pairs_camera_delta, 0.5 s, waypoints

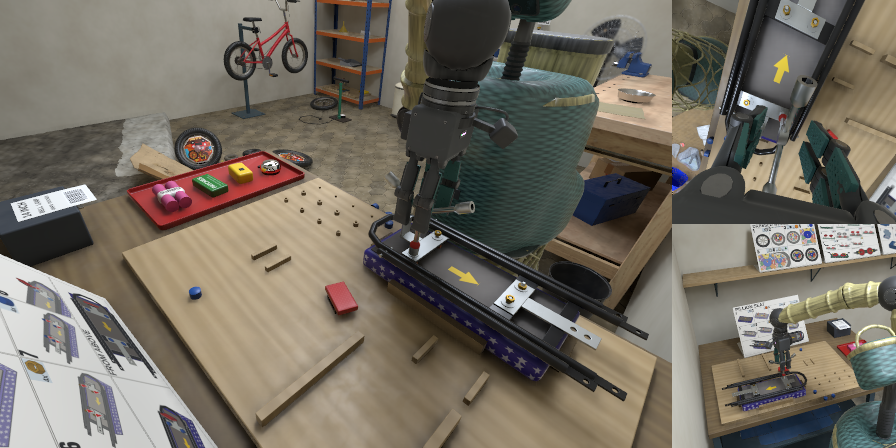R 127 -24 507, -6 83 56, -65 39 -65, 54. Camera 415, 5 -83 -56

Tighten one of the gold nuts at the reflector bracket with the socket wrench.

position x=+3 y=-33 z=-23 rotation rx=+1.5 ry=-17.9 rz=-12.1
